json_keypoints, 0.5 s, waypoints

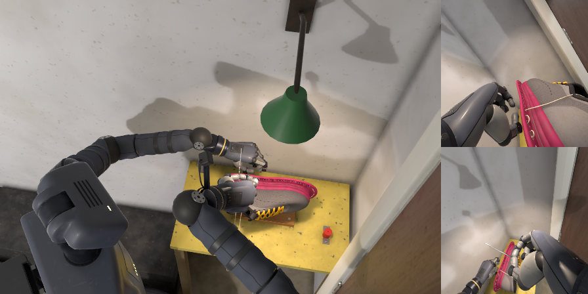R 446 2 518, 39 64 -66, 81 -58 -8, 0, tips 18 39 106, 20 51 108, 7 44 69, -10 41 62, -21 40 56. L 611 131 209, 38 -39 -84, -65 53 -54, 5, tips 17 -33 106, 18 -61 108, 6 -44 74, -10 -40 66, -22 -40 59. Base. Camera 119 -448 1487, 28 47 -83, 87 -50 1
{"right": {"points": [398.4, -73.9, 597.8, 437.4, 8.2, 518.9, 453.6, -3.5, 517.3], "thumb": [17.7, 39.5, 106.3], "index": [19.9, 50.5, 108.0], "middle": [6.6, 43.9, 69.4], "ring": [-9.6, 41.2, 61.8], "little": [-21.2, 39.5, 55.6]}, "left": {"points": [565.6, 178.4, 309.8, 603.2, 138.0, 202.6, 619.2, 124.8, 216.0], "thumb": [17.3, -33.0, 105.9], "index": [18.1, -61.5, 107.9], "middle": [6.4, -43.8, 73.7], "ring": [-10.2, -40.3, 65.9], "little": [-21.9, -39.6, 59.1]}, "base": [0.0, 0.0, 0.000]}

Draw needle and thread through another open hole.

{"right": {"points": [437.3, -27.6, 500.2, 459.2, 33.9, 399.1, 475.1, 22.0, 397.2], "thumb": [18.6, 43.4, 104.2], "index": [20.3, 46.2, 104.7], "middle": [6.5, 43.9, 69.1], "ring": [-9.7, 41.2, 61.9], "little": [-20.8, 39.5, 55.5]}, "left": {"points": [565.6, 178.4, 309.6, 603.1, 137.9, 202.4, 619.2, 124.7, 215.9], "thumb": [17.3, -32.9, 105.9], "index": [17.3, -61.9, 107.6], "middle": [6.3, -44.0, 73.4], "ring": [-10.2, -40.3, 66.0], "little": [-21.1, -39.6, 58.5]}}
